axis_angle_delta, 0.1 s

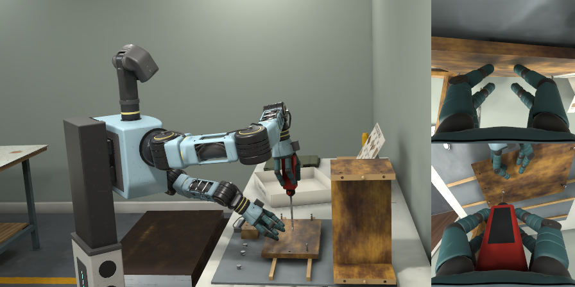R 472 -279 257, 12 -14 -98, 79 61 1, 35, tips 19 -27 129, 19 24 129, -19 25 130, -19 -24 130. L 460 -210 66, 66 -42 -62, 54 84 0, 31, tips 18 25 132, 19 -23 132, -19 -22 131, -19 22 131. Base. Camera -614 -1853 770, 45 87 -20, 88 -47 -6

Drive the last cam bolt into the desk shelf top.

right position: -6.2 -1.7 -0.9; rotation: 0.09 0.28 -0.96 3.7; gripper: 2.0; thumb: 0.0 3.1 -1.4; index: 0.0 -4.4 -2.8; middle: 0.0 -4.5 -2.8; ring: 0.1 4.4 -2.8
left position: 0.3 0.1 -1.0; rotation: 0.49 0.54 0.68 0.5; gripper: 4.6; thumb: 0.2 0.5 0.1; index: 0.0 -1.0 0.2; middle: 0.0 0.0 0.0; ring: 0.0 0.0 0.0
base: 0.0 0.0 0.0
